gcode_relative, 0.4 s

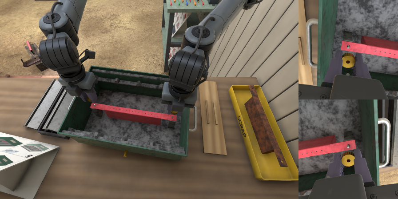R 290 -225 174, 0 0 -100, -8 -100 0, 24. L 316 84 175, 0 0 -100, -9 -100 0, 24. Base. Camera 558 24 640, -51 -6 -86, -9 100 -1

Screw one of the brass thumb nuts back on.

T1 G91 G1 X0.8 Y0.4 Z-15.2 A0.0 B0.0 C0.0 S0.0
T2 G91 G1 X0.6 Y0.5 Z-16.1 A0.0 B0.0 C0.0 S0.4
